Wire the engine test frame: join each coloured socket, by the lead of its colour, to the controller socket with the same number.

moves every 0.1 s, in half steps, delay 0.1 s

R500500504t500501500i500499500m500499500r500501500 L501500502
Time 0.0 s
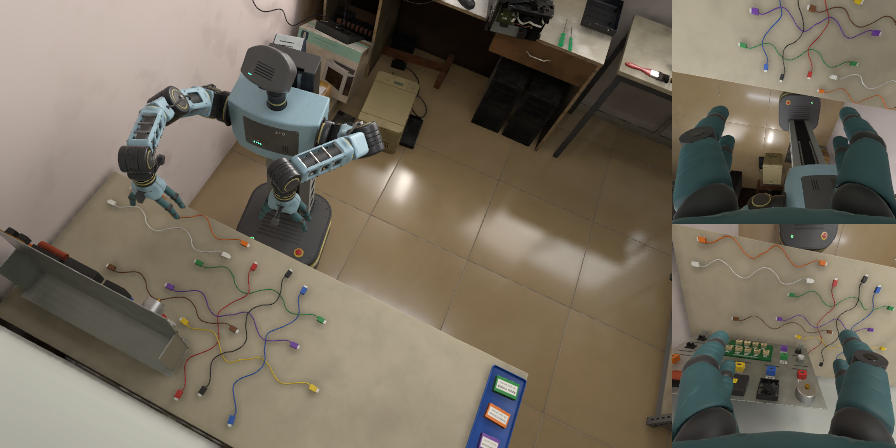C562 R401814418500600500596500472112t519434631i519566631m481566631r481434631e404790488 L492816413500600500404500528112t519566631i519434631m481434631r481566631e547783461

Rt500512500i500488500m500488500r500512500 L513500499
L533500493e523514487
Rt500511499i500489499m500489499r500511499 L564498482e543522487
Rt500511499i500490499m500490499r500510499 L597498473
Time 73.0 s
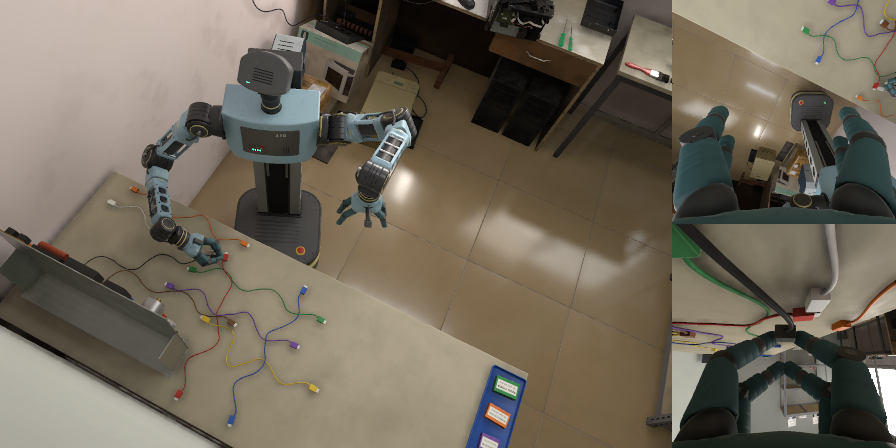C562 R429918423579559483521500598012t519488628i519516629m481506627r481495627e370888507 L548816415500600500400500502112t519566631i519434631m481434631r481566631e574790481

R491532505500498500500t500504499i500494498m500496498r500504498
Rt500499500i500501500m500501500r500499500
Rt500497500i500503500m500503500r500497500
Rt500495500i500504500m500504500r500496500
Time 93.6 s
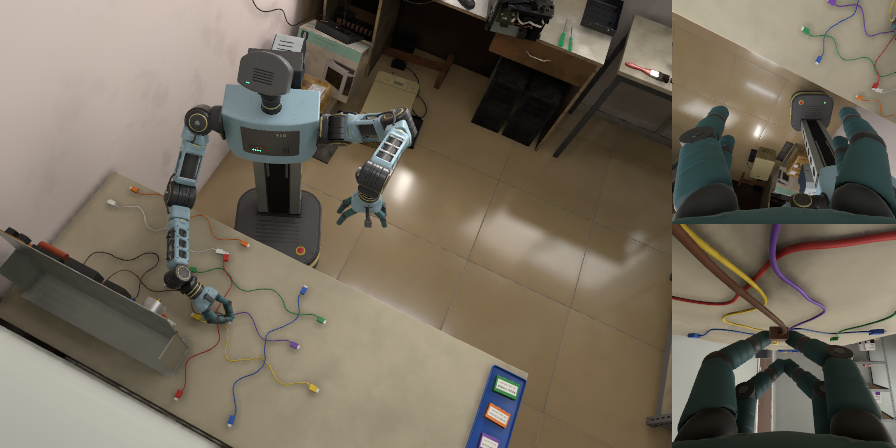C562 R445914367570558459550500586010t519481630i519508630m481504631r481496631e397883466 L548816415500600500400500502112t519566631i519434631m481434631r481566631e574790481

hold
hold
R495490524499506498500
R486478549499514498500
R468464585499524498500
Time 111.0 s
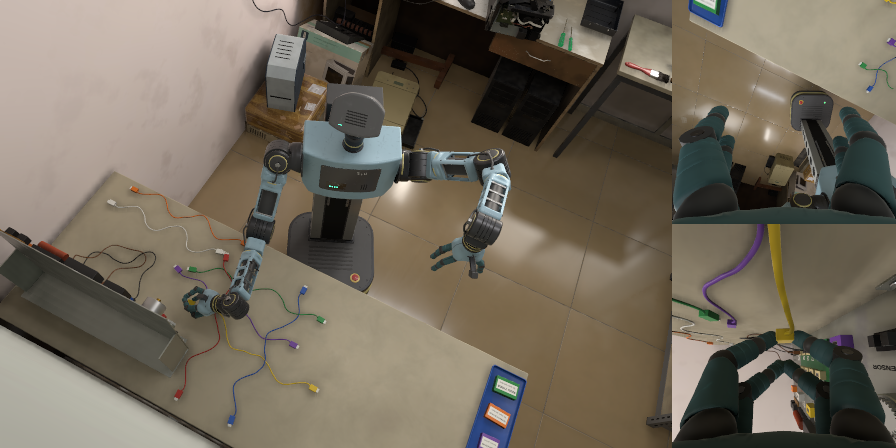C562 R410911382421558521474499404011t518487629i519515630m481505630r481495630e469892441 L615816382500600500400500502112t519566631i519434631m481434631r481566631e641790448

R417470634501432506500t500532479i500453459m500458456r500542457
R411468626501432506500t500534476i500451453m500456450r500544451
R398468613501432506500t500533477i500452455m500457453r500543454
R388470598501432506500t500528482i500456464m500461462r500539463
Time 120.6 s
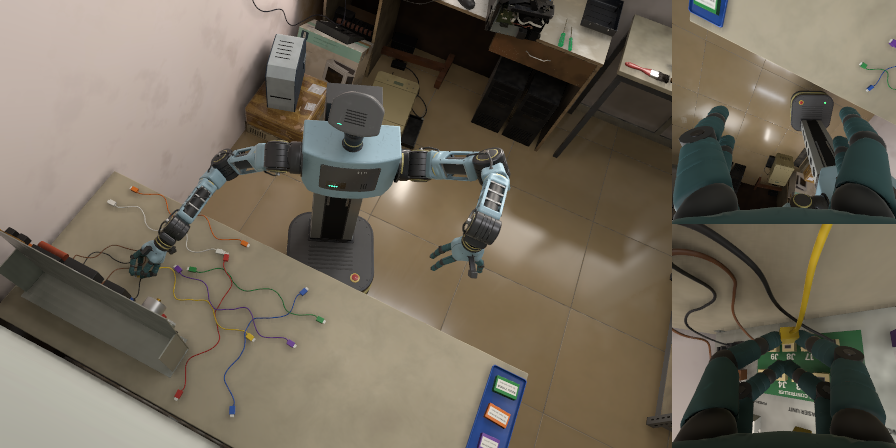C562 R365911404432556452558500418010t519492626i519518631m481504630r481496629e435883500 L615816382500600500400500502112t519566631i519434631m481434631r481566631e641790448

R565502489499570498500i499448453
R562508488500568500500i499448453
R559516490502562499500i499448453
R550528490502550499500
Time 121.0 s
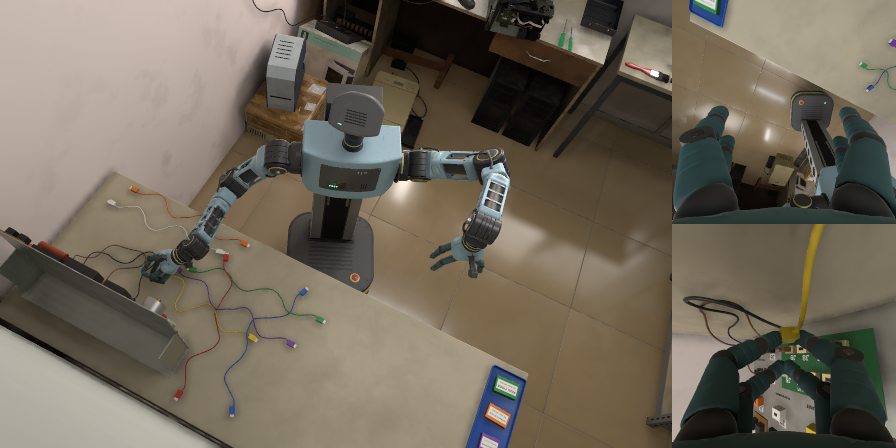C562 R375912403420557482522499402010t520492626i519518631m481504630r481496629e442892487 L615816382500600500400500502112t519566631i519434631m481434631r481566631e641790448

R533542493501532497500
R517550497t499529478i499449455m500457452r500543454
R505550502t499526483i498453464m500460461r500539463
R503540501500500500500t499516492i499468484m500473481r500526482
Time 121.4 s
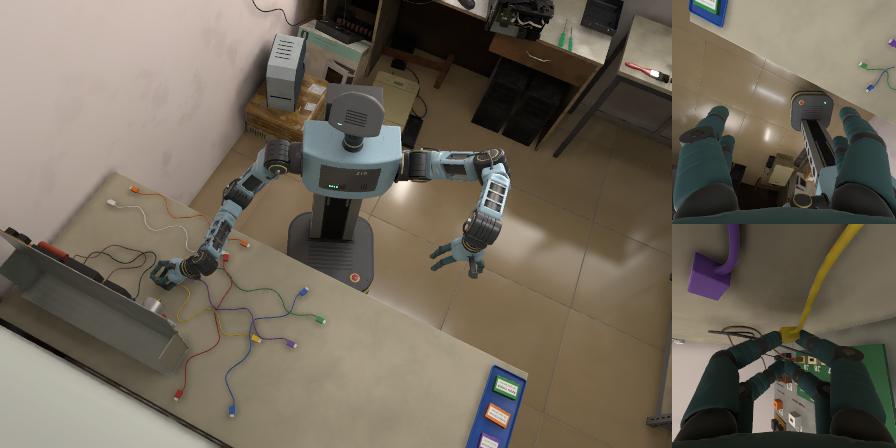C562 R380919403418557497503500400010t519492626i519518631m481504630r481496629e446896477 L615816382500600500400500502112t519566631i519434631m481434631r481566631e641790448

R501524502t500503499i500494499m500495498r500505498
Rt501498500i500501500m500502500r500498500
Rt501497500i500503499m500503500r500497500
Rt500492501i500506499m500510500r500490500
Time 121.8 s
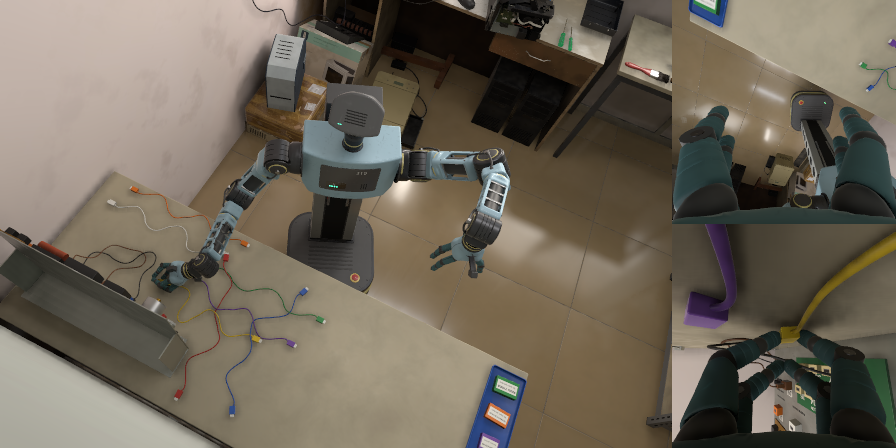C562 R380923403418557497503500400015t520490627i519521632m481507631r481493630e448896477 L615816382500600500400500502112t519566631i519434631m481434631r481566631e641790448

Rt499487503i500506499m500514500r500487501
Ri500502499r500488501
Rt499496503i500498500r500492501
Ri500497500m500504501
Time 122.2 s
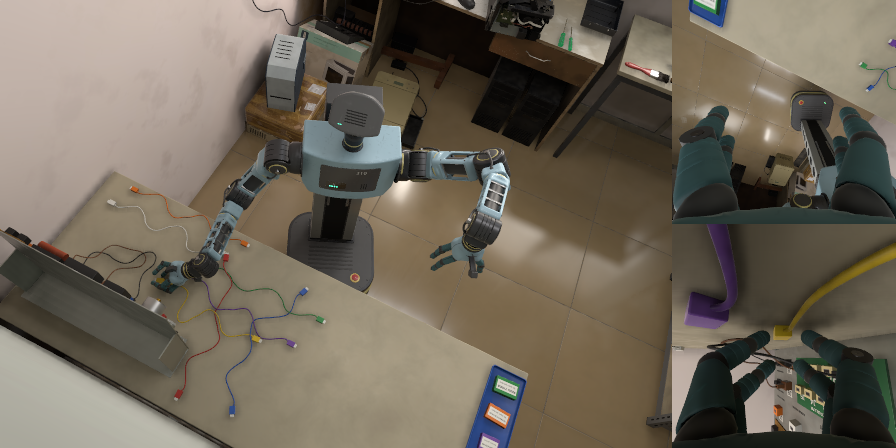C562 R380923403418557497504500400032t519477630i519525631m481520631r481481631e448896477 L615816382500600500400500502112t519566631i519434631m481434631r481566631e641790448

Rt500501501
Rr500498500
Rt500499500
Rr500499500
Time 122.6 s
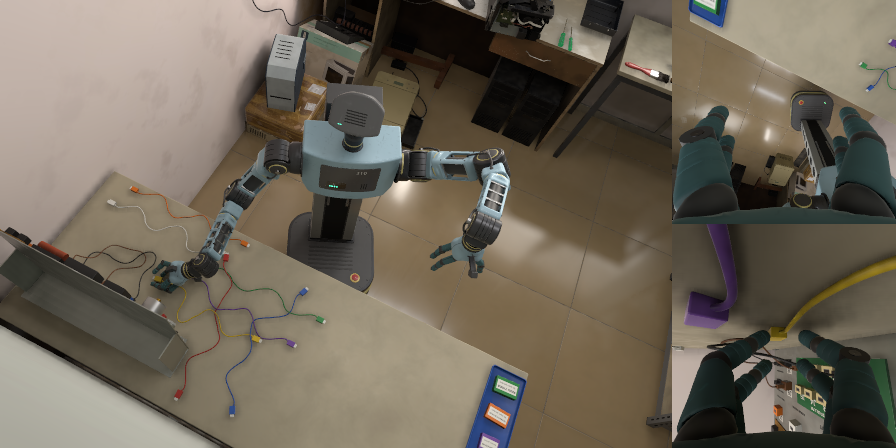C562 R380923403418557497504500400029t519478631i519523631m481522631r481478631e448896477 L615816382500600500400500502112t519566631i519434631m481434631r481566631e641790448

hold
R503490501
R505474502
R510452501501500497500
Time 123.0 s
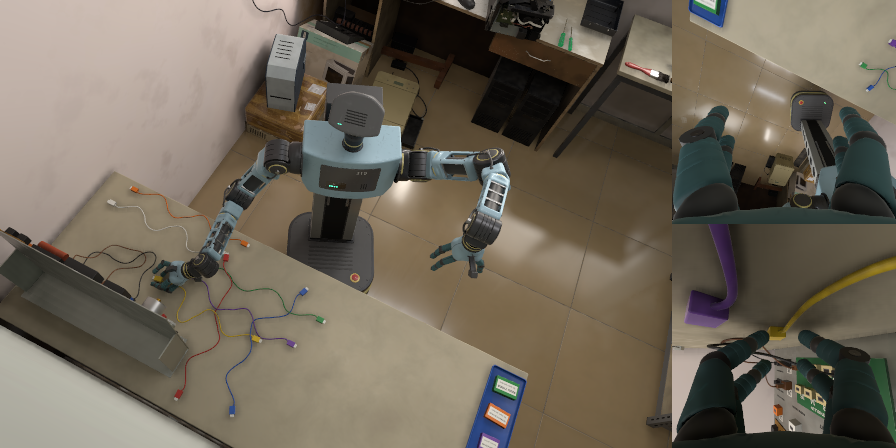C562 R380923403418557497504500400029t519477631i519523631m481523631r481477631e448896477 L615816382500600500400500502112t519566631i519434631m481434631r481566631e641790448

R517426502500500491500
R522414502499500487500
R522420502500500484500
R517440502501500486500
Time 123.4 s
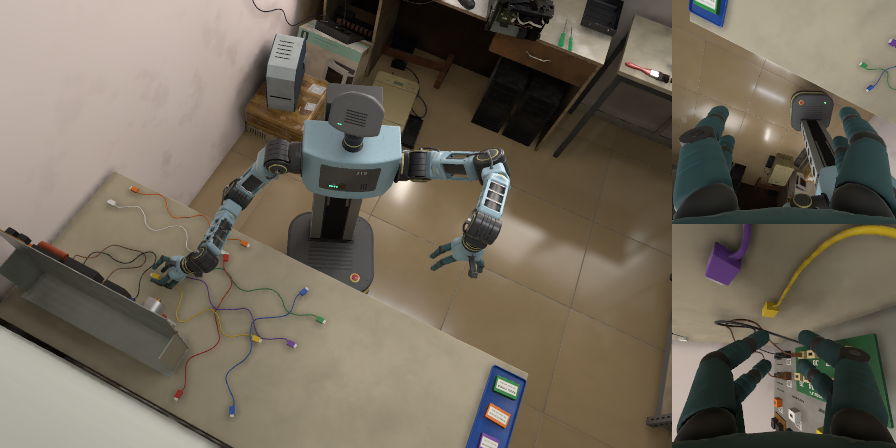C562 R383911403421561497504500400029t519477631i519523631m481523631r481477631e446895477 L615816382500600500400500502112t519566631i519434631m481434631r481566631e641790448

R510466501
hold
hold
hold
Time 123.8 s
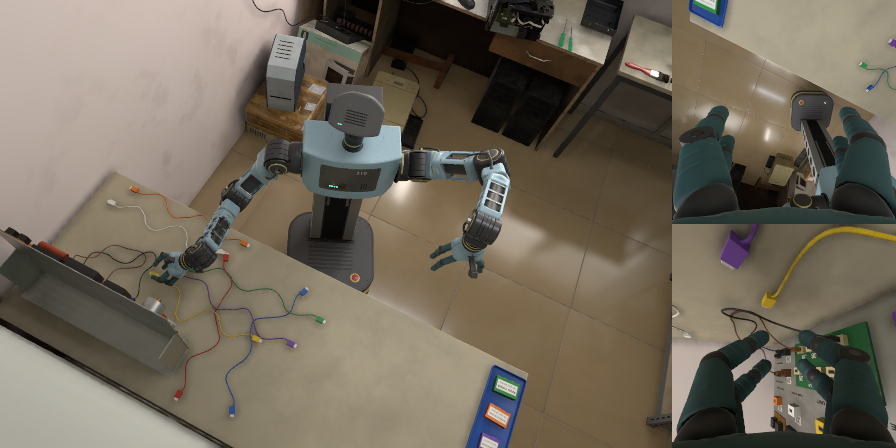C562 R385906403424565497504500400029t519477631i519523631m481523631r481477631e445894474 L615816382500600500400500502112t519566631i519434631m481434631r481566631e641790448

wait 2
R499498503
hold
R499500503
hold
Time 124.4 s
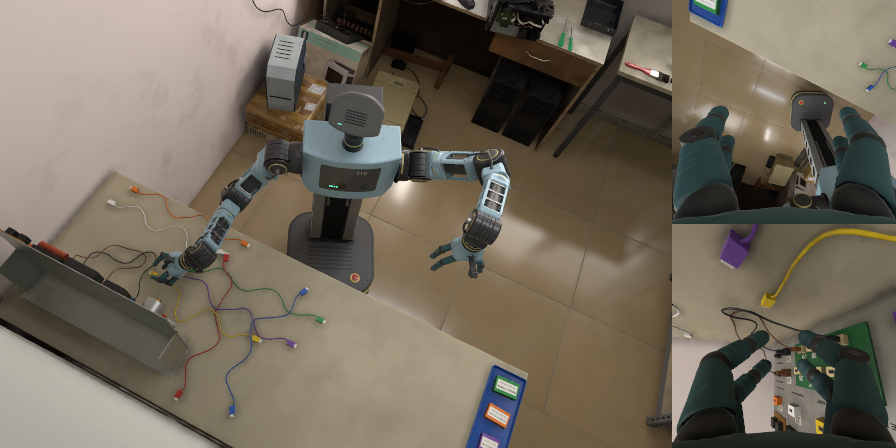C562 R385906403424565497504500400029t519477631i519523631m481523631r481477631e445894474 L615816382500600500400500502112t519566631i519434631m481434631r481566631e641790448

hold
hold
R499500503500510500500
R499504503499518503500
R498508501501532506500
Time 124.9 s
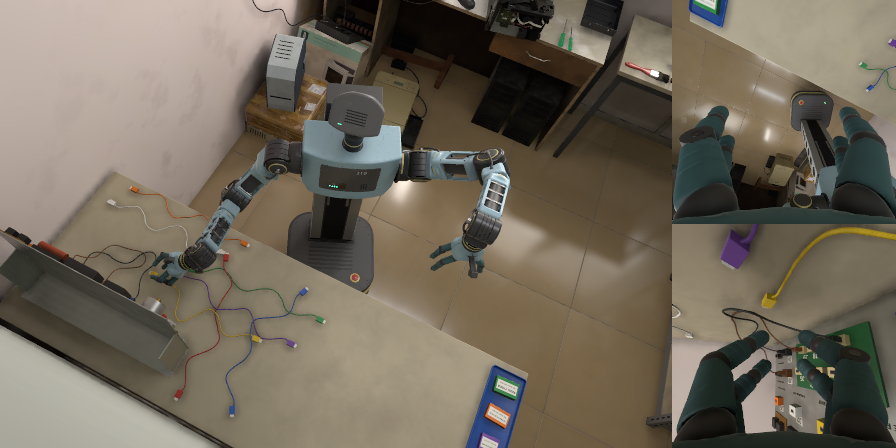C562 R384906403424565499501500400029t519477631i519523631m481523631r481477631e445894474 L615816382500600500400500502112t519566631i519434631m481434631r481566631e641790448

R498514504502544508500
R493518504501554511500
R488524507502556512500
R476538514501548511500
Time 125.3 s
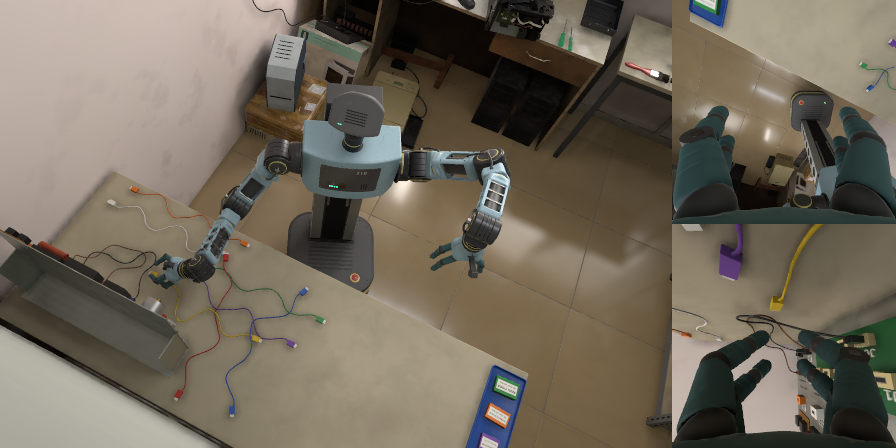C562 R383909404424562520476501403029t519477631i519523631m481522631r481477631e446894466 L615816382500600500400500502112t519566631i519434631m481434631r481566631e641790448

R462552522502538508500
R456562527500522504500
R457562526t500505500i500495500m500494500r500505500
R468554520
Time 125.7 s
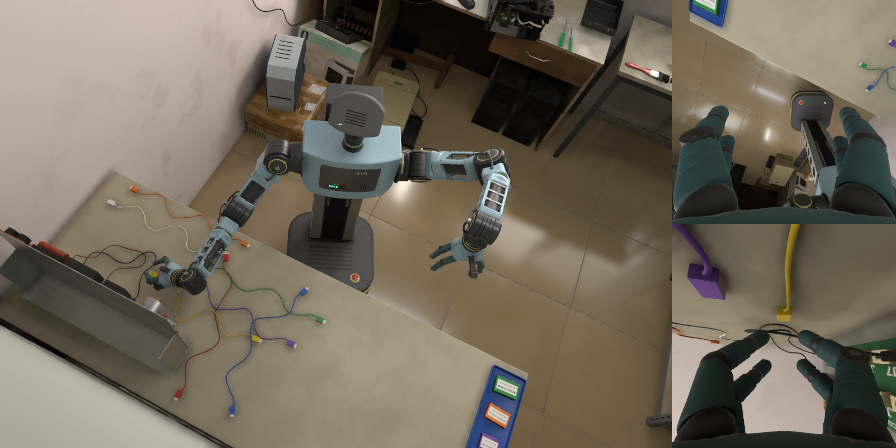C562 R377917407427558536456500410029t519477631i519522631m481522631r481478631e447891458 L615816382500600500400500502112t519566631i519434631m481434631r481566631e641790448

R478542515t500505500i500495500m500494500r500505500
R489526509t500505500i500495500m500494500r500505500
Rt500505500i500495500m500494500r500505500
Rt500505500i500495500m500494500r500505500
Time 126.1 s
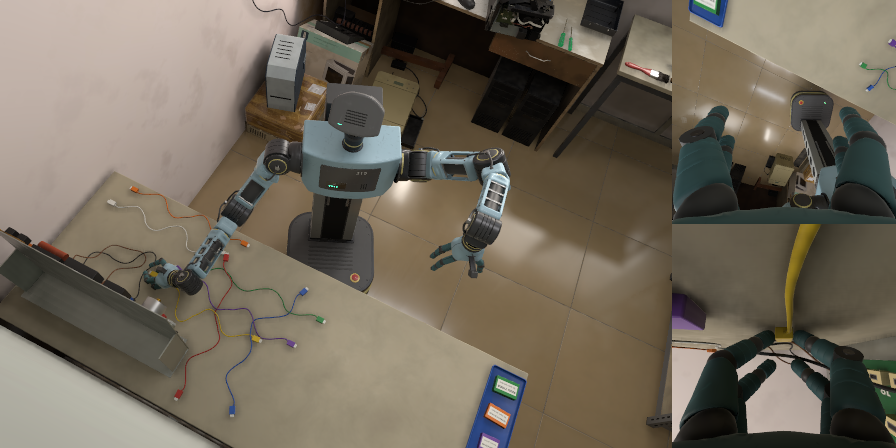C562 R373924409427558536455500411017t519484631i519517631m481515632r481484631e447891458 L615816382500600500400500502112t519566631i519434631m481434631r481566631e641790448

R501500502t500500499i500499500m500494500r500505500
Rt500499499i500500499m500494499r500505500
Rm500494499r500505500
Rr500505500
